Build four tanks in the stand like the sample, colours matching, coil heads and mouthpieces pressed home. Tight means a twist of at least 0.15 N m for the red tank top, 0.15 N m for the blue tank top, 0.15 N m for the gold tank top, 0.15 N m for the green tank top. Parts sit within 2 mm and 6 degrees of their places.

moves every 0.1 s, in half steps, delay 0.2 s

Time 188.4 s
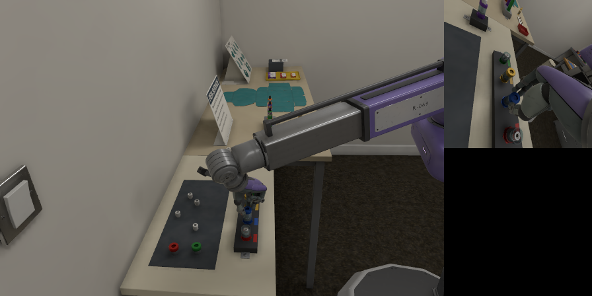C528 R504653444500600499554500584023t515527622i524565623m506566623r492528565l483531557e516598426

R504498500502384502500t500498500i500504500r500501505l499501510
R504498500500384500500m500501500r500501504l500500506
R502498500500384502500r500501503l501500506
R502496500500382502500r500501503l500501506
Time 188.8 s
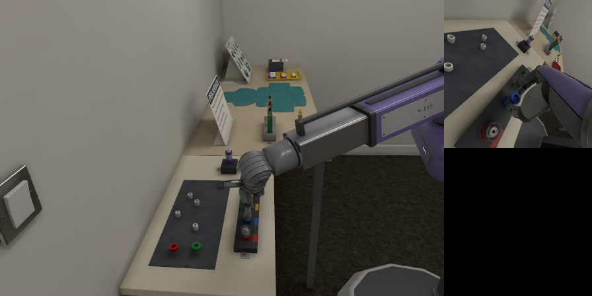C528 R504654444501600500490500599033t515523622i524572623m506571623r492529571l482531563e532598425

R502498502500382502500r500501503
R504498502498382502500r499501503l500501502
R504498502498384502500r499501503l500501502
R502496502498390504500
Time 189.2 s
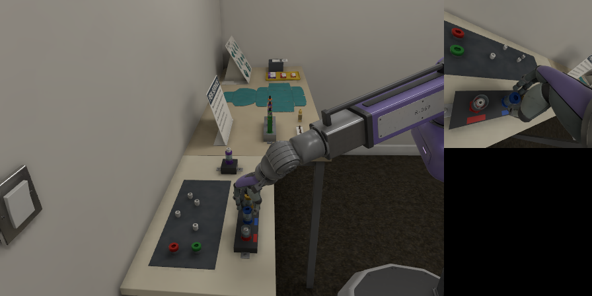C528 R504654444501600500422501562032t515524622i524571623m506571623r492531575l482532569e550597435

R500496502498396504500
R500496502498400502500
R500498504498400502500l501500501
R500498504498396502500
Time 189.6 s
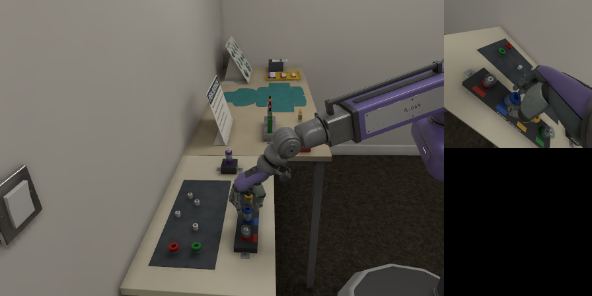C528 R505653444501600501401501485032t515524622i524571623m506571623r491531578l481532570e555597455

R500498502496390500500
R500496500496386500500
R500496502496382500500
R500496502498382500500
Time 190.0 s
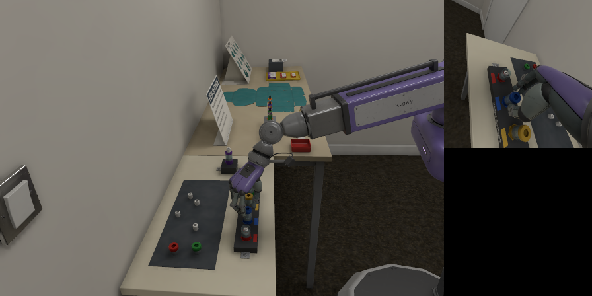C528 R505654444500600501429501430032t515524622i524571623m506571623r491531578l482532570e548597465

R500496502498384498500
R500496502498384498500
R500496502498382498500
R500498502498382498500
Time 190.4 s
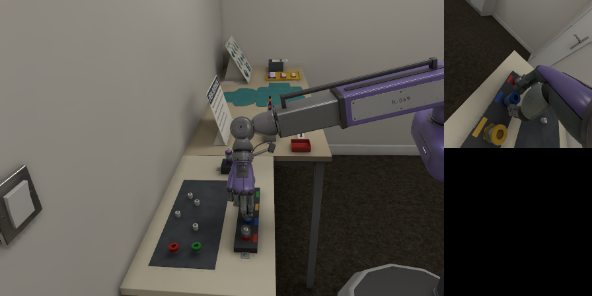C528 R504653444499600501510501400032t515524622i524571623m506571623r491531578l482532570e523598471

R500498500500382496500
R502498500500394496500
R502496500500412498500
R502496502500438498500
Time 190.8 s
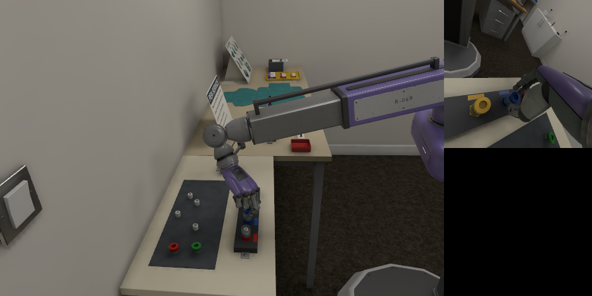C528 R504654444499600500571501430032t515524622i524571623m506571623r491531579l482532570e509598464

R502496500500468498500
hold
hold
hold
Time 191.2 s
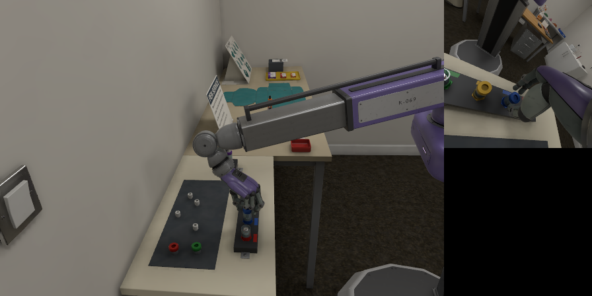C528 R504653444500600500591500460032t515524622i524571623m506571623r491531579l482532570e502599455

Rt500504500i500496500m500497500
Rt500506500i500494500m500495500
R502498502t500506500i500494500m500495500
Rt500506500i500494500m500495500
Rt500501499i500493499m500495500
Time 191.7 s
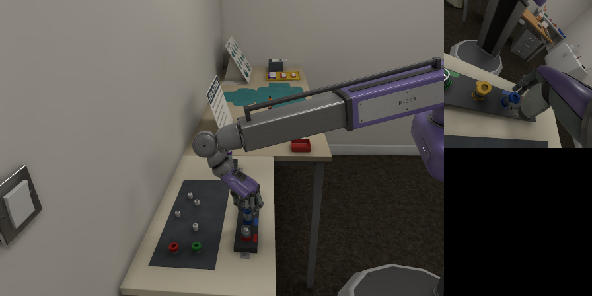C528 R504653444500600500591500459023t515528623i524566623m506567623r491531579l482532570e502599455

Rt501502499i499498500m500499500
Rt501509497i499496499m500498499r500499498l501500499
Rt502516495i499495499m500496498r500499496l501499497
Rt502518494i499491498m500493497l502499496
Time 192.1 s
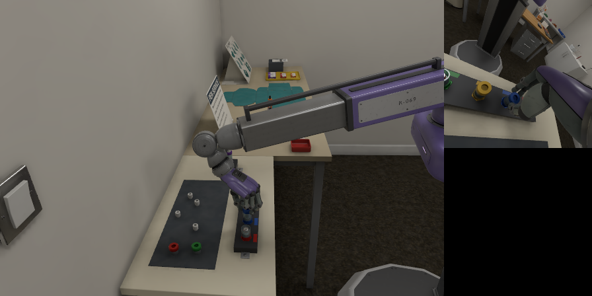C528 R504653444500600500591500459022t515527622i524564623m506565623r491531578l482532570e502599455

Rr500499496l502499496
Rt502515495i498490498r500499496l502500496
R502498500500504500500t501510497i498492498m500495498r500499496l501499496
R502498500500516500500r500499496l501499496
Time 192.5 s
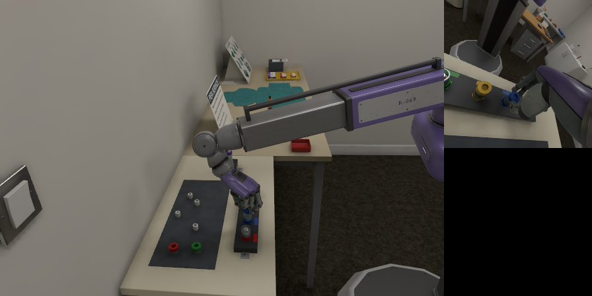C528 R504653444500600500591500459019t515530622i525565623m506564623r491530575l483531566e502599455

R502500502500534500500t501511497r500499496l501499496
R502500502500558502500i499493499r500499496
R502500502500586502500t502513497r500499496l500500498
R502498502500606500500t503514496i499492499r500499496
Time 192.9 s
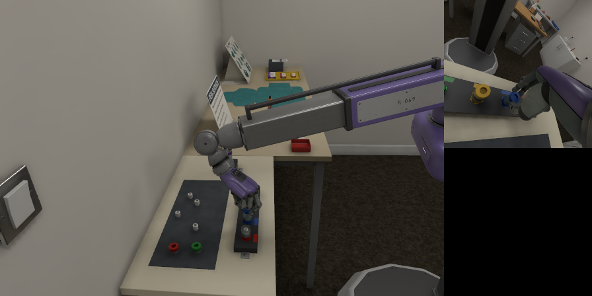C528 R504654444500600500580500441020t514529622i524564623m507564623r492529570l484530560e504599459

R504500502500614500500t503516495m499494498r500500496l500501499
R504500502500614502500i498492498m499493497r500500496l501501499
R504500502500616502500t504516494l501501499
R502500500498618502500r500500497
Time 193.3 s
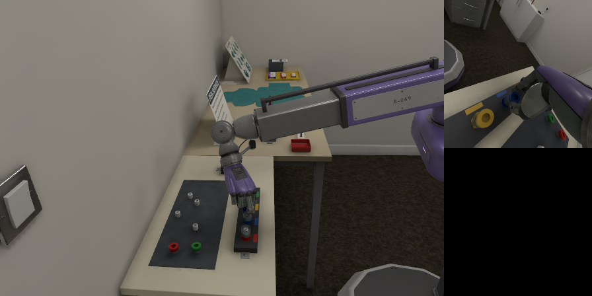C528 R504654444501600501529501404019t513530622i524564623m506564623r492528567l483530558e515599468

R502500500498618502500t504516495m500494498
R502500502500618502500
R502500502502616502500
R502500500502612502500
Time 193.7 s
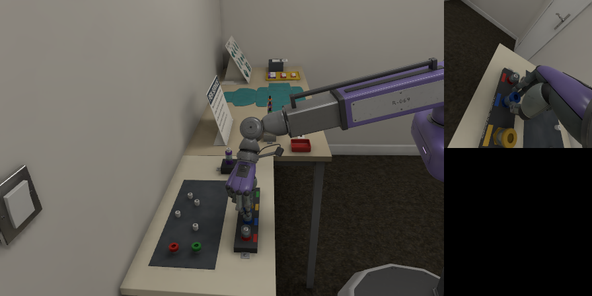C528 R504654444501600500452500412019t514530622i524564623m506564622r492528565l483531557e536598471

R502498500502606502500
R502498500502604502500
R502500500502602502500
R502500500502602502500
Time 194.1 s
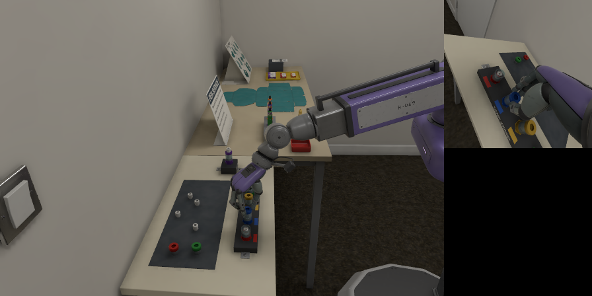C528 R504654444502600500403502477019t514530622i524564623m506564622r492528565l483531557e554597457

R500500500502604502500
R500500500502612502500
R500500502504616500500
R500500502504618500500
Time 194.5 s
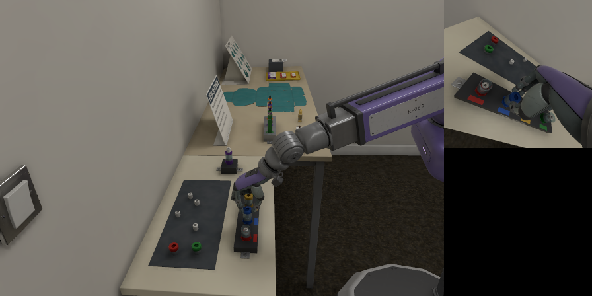C528 R505654444500600498411501546019t514530622i524564623m506564622r492528565l483531557e554597442

R500498502502618498500
R500498502502616498500
R500500502502616498500
R502500500502616498500
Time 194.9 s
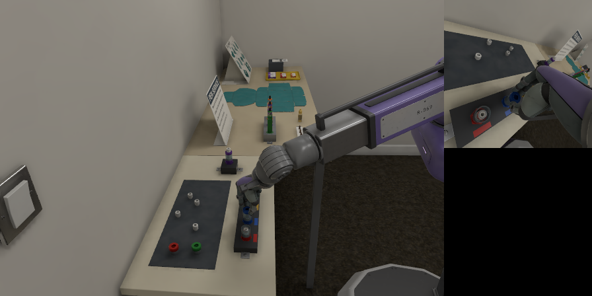C528 R504654444499600499471501596019t514530622i524564623m506564622r492528565l483531557e540598428

R502500500500618498500
R500500502500616496500
R500498502500600496500
R502498502500580496500
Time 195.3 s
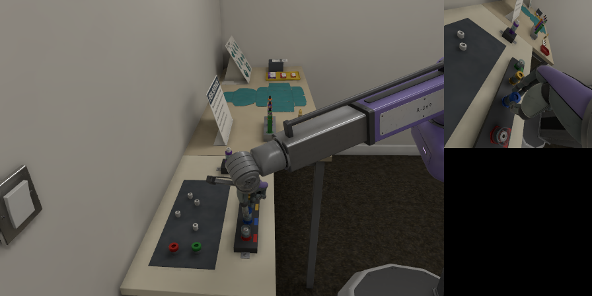C528 R504654444499600500546501589019t514530622i524564623m506564622r492528565l483531557e519599426

R502498502500550498500
hold
hold
hold
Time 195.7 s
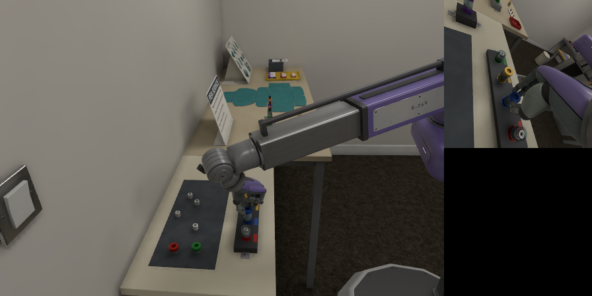C528 R504654444500600500576500564019t514530622i524564623m506565622r492528565l483531557e510599430

Rt502509498i499494499m500496499
Rt500502500i500499500m500499500r500500499
Rt500499500i500501500m500501500r500500499l500500499
R502498500500496500500r499500500l499500500
R502496500500476500500i500501500m500501500r499500500l500500501
R502496500500450500500t501500500i500501500m500501500r500500501l500500501
R504498502500422500500t500496500i500504500m500504500r501500500l501500500
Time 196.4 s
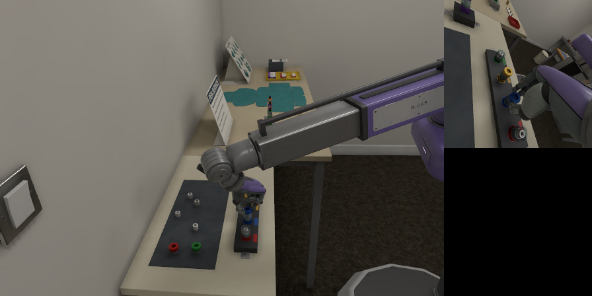C528 R504654444500600500575500566022t514528622i524566623m506566623r492528565l483531556e511599429

R504498500500400502500t501494500i500506500m500506500r500500503l501499504
R502498500500388502500t501496500i500504500m500504500r500500505l500499507
R502498500500384502500r499502508l499501507
R502498502500382500500r500502506l499501506
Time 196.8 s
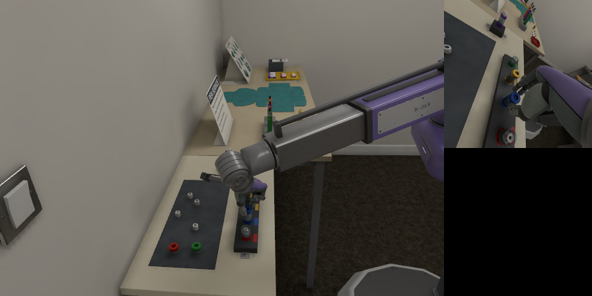C528 R504654444500600500529500596031t514524622i524571623m506571623r492528568l483530558e526598424

R504496502500382502500t500501500r500502505
R504496500500384502500r500502504l500502506
R504498500500384502500l500502506
R502500500500384502500
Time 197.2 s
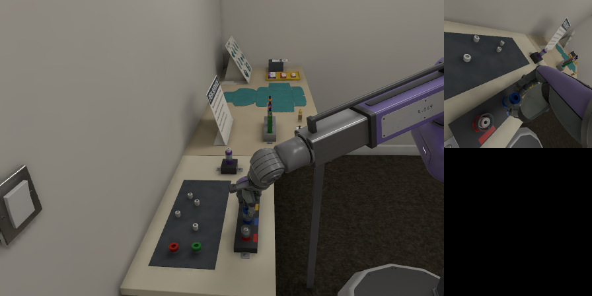C528 R504654444501600500461501592033t515523622i524571623m506571623r492530575l482531565e542598428

R502498502498384502500l500500502
R502496502498390504500l500500501
R502496504498396504500
R500496502498398502500
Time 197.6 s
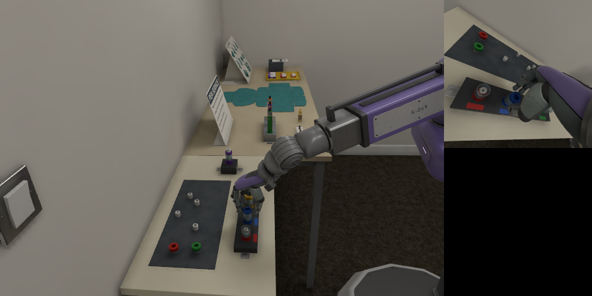C528 R505654444502600501407501536032t515524622i524571623m506571623r491532578l482532570e555597443

R500496504498400502500
R500498502496398500500
R500498502496392500500
R498496502496386500500
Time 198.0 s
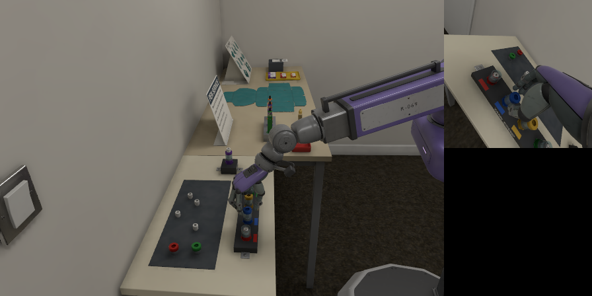C528 R505654444501600502405501468032t515524622i524571623m506571623r491532578l482532570e554597458

R498496502496382500500
R500496502496384500500
R500496500498382500500
R500496502498382498500
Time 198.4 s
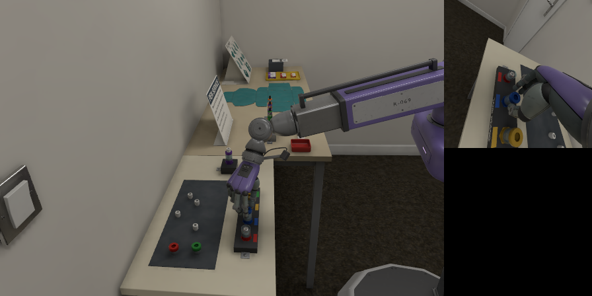C528 R505654444500600501452501412032t515524622i524571623m506571623r491532578l482532570e539598470

R500496502498382498500
R500498502498384496500
R502498500500384498500
R502498500500394498500
